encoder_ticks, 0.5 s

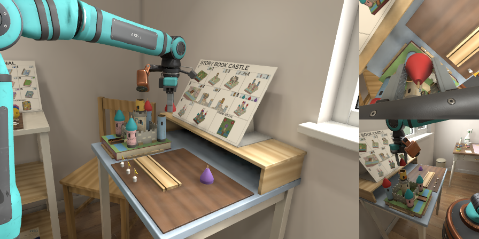R joints -33 1 98 0 80 -128, 566 333 189, 1 1 -100, -32 -95 -1, 43. Camera 334 -547 415, 28 91 -29, 96 -28 4
1668,2054,3166,2047,2961,592,43

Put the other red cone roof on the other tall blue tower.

1618,2060,3184,2050,2938,693,41
